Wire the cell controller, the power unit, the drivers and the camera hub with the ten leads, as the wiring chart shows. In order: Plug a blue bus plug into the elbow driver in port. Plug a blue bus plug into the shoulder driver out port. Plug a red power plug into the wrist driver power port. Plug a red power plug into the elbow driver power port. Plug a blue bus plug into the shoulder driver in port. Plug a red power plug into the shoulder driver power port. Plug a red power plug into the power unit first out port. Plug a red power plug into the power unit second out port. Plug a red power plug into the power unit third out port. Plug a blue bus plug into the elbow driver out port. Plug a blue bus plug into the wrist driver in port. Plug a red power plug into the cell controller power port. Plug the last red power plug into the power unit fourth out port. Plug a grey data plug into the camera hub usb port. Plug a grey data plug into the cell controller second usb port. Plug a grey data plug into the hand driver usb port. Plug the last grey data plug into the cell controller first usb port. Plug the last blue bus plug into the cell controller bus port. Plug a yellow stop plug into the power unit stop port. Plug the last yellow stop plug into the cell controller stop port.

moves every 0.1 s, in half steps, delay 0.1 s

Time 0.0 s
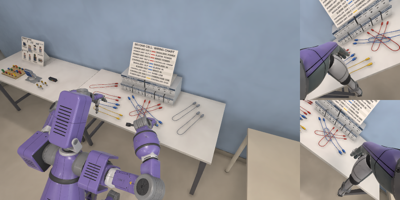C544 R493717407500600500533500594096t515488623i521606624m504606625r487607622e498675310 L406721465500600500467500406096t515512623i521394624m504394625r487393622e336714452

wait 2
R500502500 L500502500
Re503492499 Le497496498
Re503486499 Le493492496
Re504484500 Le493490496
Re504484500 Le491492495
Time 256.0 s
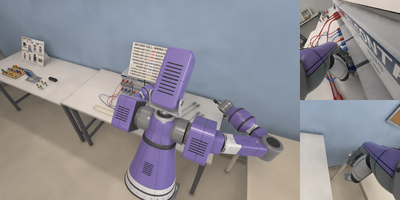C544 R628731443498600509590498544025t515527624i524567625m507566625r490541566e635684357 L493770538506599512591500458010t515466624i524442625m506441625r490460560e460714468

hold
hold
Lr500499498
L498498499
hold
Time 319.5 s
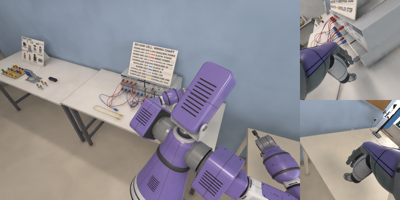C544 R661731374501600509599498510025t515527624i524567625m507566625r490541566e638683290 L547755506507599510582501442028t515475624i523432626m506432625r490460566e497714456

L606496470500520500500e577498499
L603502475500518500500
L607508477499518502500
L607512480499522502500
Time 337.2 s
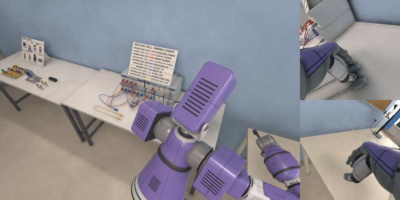C544 R662731375501600509599498511025t515527624i524567625m507566625r490541566e639683291 L595776495507599509569502428027t514475625i523432625m506432625r490460566e541710445

hold
hold
Lt501494500i500506500m500505500
Li500510500m500510500
Lt501494500i500505500m500505500
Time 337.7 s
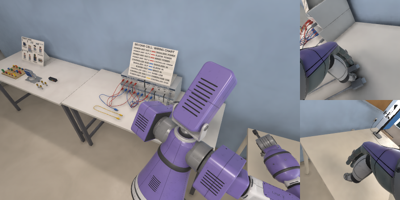C544 R662731375501600509599498511025t515527624i524567625m507566625r490541566e639683291 L595776495507599509569502428023t515472625i524435626m506435625r490460566e541710445

Lt500494500i500506500m500505500
Lt500496499i500502499m500501500
L500502500t501488496i499507498m500505498r500500498
Lt502481493i498510496m499509496r500500497
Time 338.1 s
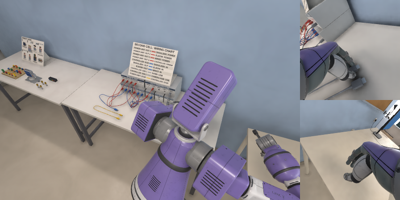C544 R662731375501600509599498511025t515527624i524567625m507566625r490541566e639683291 L595775495507599509569502428014t515469625i524440626m506439625r490460566e541710445

Lt502479492i498510496
Lt502479493i498512496m499510496r500500497
L498496499r500500497
L496486500
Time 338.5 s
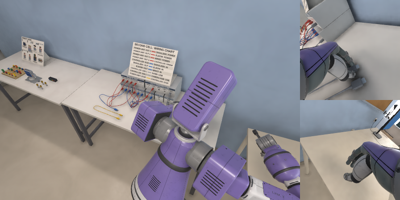C544 R662731375501600509599498511025t515527624i524567625m507566625r490541566e639683291 L595776495507599509569502427012t515467624i523440625m506440625r490460562e541710446

L480466502505496496500t502479492r500500497
L454446503508492491500e424500546
L430440505513488487500t502480493r500499497e398500551
L414446507515488486500
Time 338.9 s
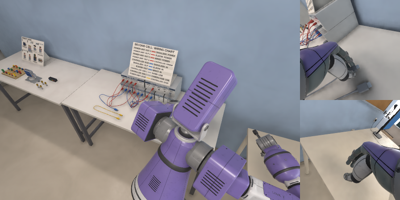C544 R662731375501600510599498511025t515527624i524567625m507566625r490541566e639683291 L588767496511598514572502430011t515467624i523441626m506440625r490460559e526710453

L406456509515488486500
L404466513515490486500t502481493i498511496m500509496r500499499
L403472514513492489500
L400476515511490490500
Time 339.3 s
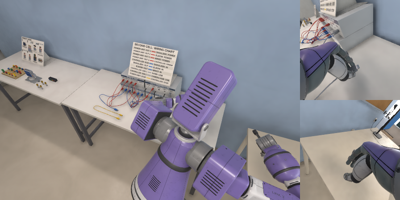C544 R662731375501600510599498511025t515527624i524567625m507566625r490541566e639683291 L569758498520594527577502436012t515467624i523441626m506440625r490458557e503710458

L400480515509490493500r500499499e403474507
L399484517505492496500
L401486518500492500500
L401490518496490502500
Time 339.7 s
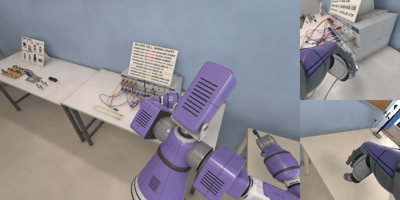C544 R662731375501600510599498511025t515527624i524567625m507566625r490541566e639683291 L548754502523592533581501441012t515467624i523441626m506440625r490457556e482704459

L404490520495490504500
L405494523491492507500
L404500524485492510500
L403504526481490512500
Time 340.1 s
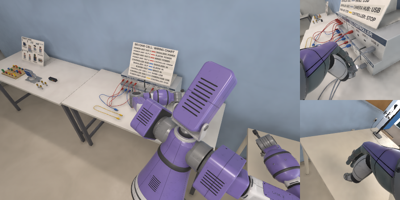C544 R662731375501600510599498511025t515527624i524567625m507566625r490541566e639683291 L527752506517594530584501446012t515467624i523441626m506440625r490457556e468696457

L407512526480488514500e467462497
L408522529477486514500
L428530527479488511500
L453538523486490508500
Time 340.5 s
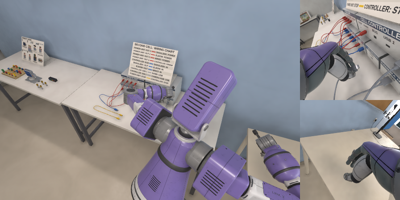C544 R662731375501600509599498511025t515527624i524567625m507566625r490541566e639683291 L507756511506599516589502454012t515467624i523441626m506440625r490457556e463690457

L480532514492494505500
L494516506
hold
hold
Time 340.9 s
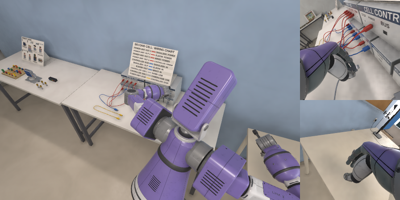C544 R662731375501600509599498511025t515527624i524567625m507566625r490541566e639683291 L503761514503599511590502457012t515467624i523441626m506440625r490457556e465692457

hold
L512500526501500498500
L524500549501498498500
L528500559501498498500
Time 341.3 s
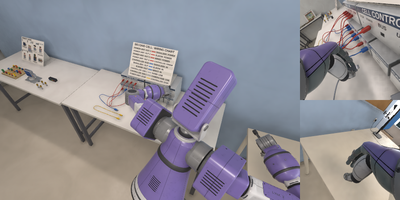C544 R662731375501600509599498511025t515527624i524567625m507566625r490541566e639683291 L505761519504599511591501458012t515467624i523441626m506440625r490457556e469695458

L524502554501498498500
L518504541
L512510526502500497500
L506520513
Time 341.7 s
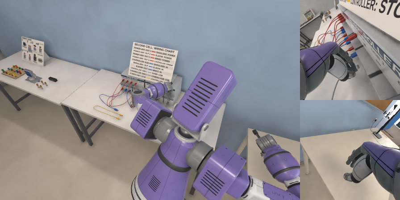C544 R662731375501600509599498511025t515527624i524567625m507566625r490541566e639683291 L509762528505599511591500458012t515467624i523441626m506440625r490457556e477698460

L503526507
L501530503
L500526500
L500518500
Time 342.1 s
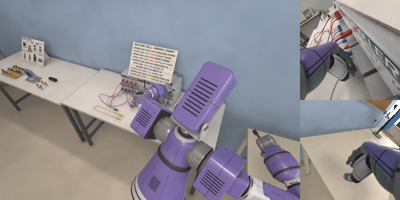C544 R662731375501600509599498511025t515527624i524567625m507566625r490541566e639683291 L509768529506599511591500458012t515467624i523441626m506440625r490457556e479701460

L502510501
L503504507
L504500509
L503498507
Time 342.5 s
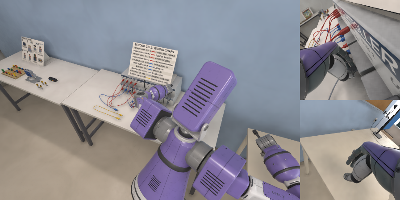C544 R662731375501600509599498511025t515527624i524567625m507566625r490541566e639683291 L510769530505599511591500458012t515467624i523441625m506440625r490457556e481702460

hold
Lt503480493m500510496
hold
Lt504476491i498513495m499511495
L503500502t504471488i498515494m499514493
L504500505t505470487i498516494
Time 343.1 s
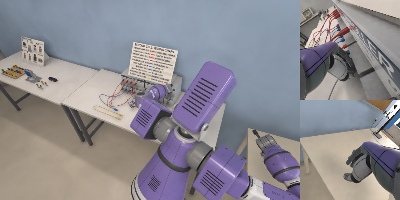C544 R662731375501600509599498511025t515527624i524567625m507566625r490541566e639683291 L510769530505599511591500458011t514467624i523441625m506441625r490457556e481702460

L508500507
L511498509
L513498513
L513498513t505472488i497515494
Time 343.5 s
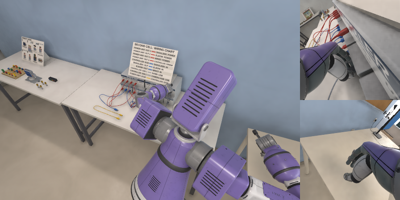C544 R662731375501600510599498511025t515527624i524567625m507566625r490541566e639683291 L510769531505599511591500459011t514467624i524441626m507440625r490457556e483702460

L516498512
L517500510t507474489i497514494
L518500509
L519500507
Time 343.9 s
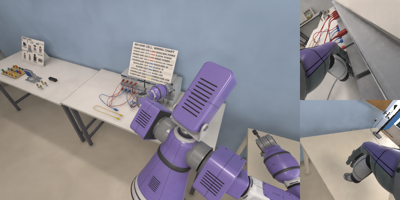C544 R662731375501600510599498511025t515527624i524567625m507566625r490541566e639683291 L511769531504599511591501459011t514467624i524441626m507440625r490457556e484702460

L519500507
hold
L519498507
Lt504473489m498514494
hold
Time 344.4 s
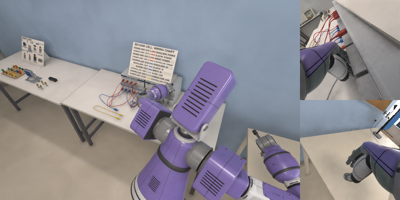C544 R662731375501600510599498511025t515527624i524567625m507566625r490541566e639683291 L511769531504599511591501460011t514466624i524440626m506440625r490457556e485703460

hold
L508500502
L500500500
L497500498501502498500
L498500496
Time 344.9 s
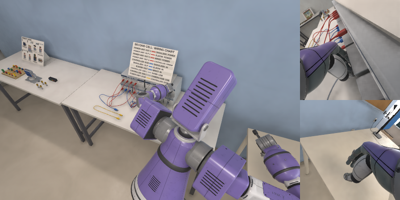C544 R662731375501600510599498511025t515527624i524567625m507566625r490541566e639683291 L511769531505599512591500459011t514466624i524440626m506440625r490457556e483702460

hold
Lt502477491i497513495m500511495
Lt502475490i497515495m500512494
Lt502473489m499513494
Lt501480493i498512496m499510496
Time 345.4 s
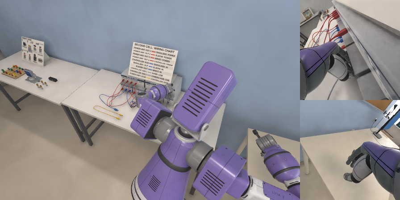C544 R662731375501600509599498511025t515527624i524567625m507566625r490541566e639683291 L511769531505599512591500459011t515467624i524440626m507440625r490457556e483702460

Lt500493498i499504499m499503499
Lt500501500i500499500m500499500
Lt500501500i500498500m500499500
Lt500501500i500498500m500498500
Lt500502500i500498500m500498500
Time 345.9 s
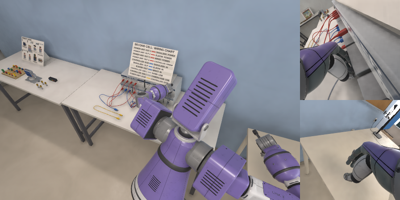C544 R662731375501600509599498511025t515527624i524567625m507566625r490541566e639683291 L510769531505599512591500459016t515469624i524438626m507438626r490457556e482702460

Lt500505499i500495499m500494499r500501502
Lt500506500i500494500m500494500r500501505
L500500500t500504500i500496500r500503506
Li500498500r500502506
L499498497r500501505
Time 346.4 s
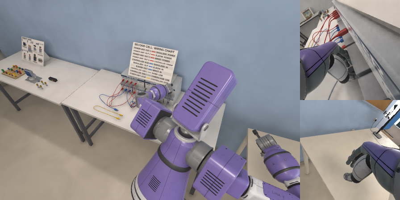C544 R662731375501600509599498511025t515527624i524567625m507566625r490541566e639683291 L510769531505599512591500459027t515474624i524432626m507432625r490460561e482702460

L496484488500502500500r500500504
L492464474500506500500e461472503
L496444456500514500500
L504430442497522501500
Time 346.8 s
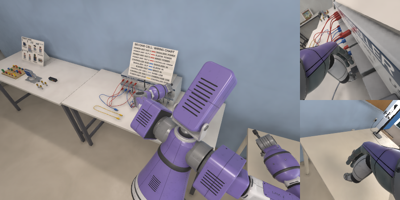C544 R662731375501600509599498511025t515527624i524567625m507566625r490541566e639683291 L509764527505599512590501456027t515475624i524432626m507432626r490460566e474697459

L520428435497530501500
L538432436497534501500
L557444439499536502500
L572454443499536502500
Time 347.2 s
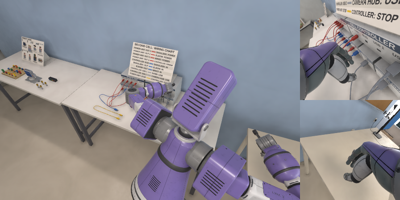C544 R662731375501600509599498511025t515527624i524567625m507566625r490541566e639683291 L515749514507599511578501437027t515475624i524432626m507432626r490460566e466690458

L581466446497534501500
L588472450497534501500
L591482457499532502500e545518515
L595490459499532502500
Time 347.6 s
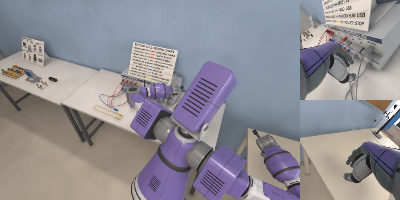C544 R662731375501600509599498511025t515527624i524567625m507566625r490541566e639684291 L533742503509599508560501420028t515475624i524432626m507432626r490460566e472693460

L596496464500530500500
L597502467500530500500
L599510466500526500500
L600514469500520500500
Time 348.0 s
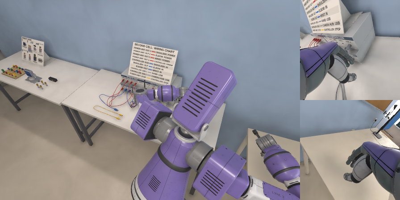C544 R662731375501600509599498511025t515527624i524567625m507566625r490541566e639684291 L553742495509599506540502409028t515475624i524432626m507432626r490460566e486699462

L595520473500512500500e584526499
L594526475e589522495
L594536475e592526487
L590544477e588528481
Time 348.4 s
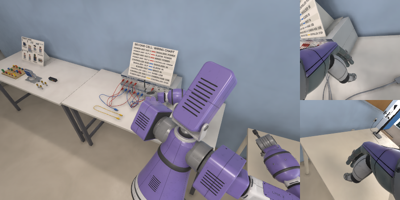C544 R662731375501600509599498511025t515527624i524567625m507566625r490541566e639683291 L574747489509599505534502406028t515475624i524432626m507432626r490460566e505705461

L581556481e580526475
L570566484
L546562490
L522552494
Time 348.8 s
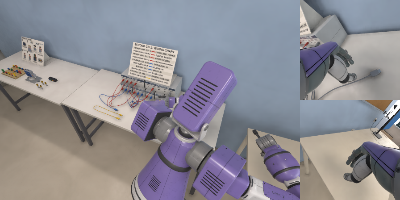C544 R662731375501600509599498511025t515527624i524567625m507566625r490541566e639683291 L590759485509599505534502406028t515475624i524432626m507432626r490460566e520710456

L507532500
hold
hold
hold
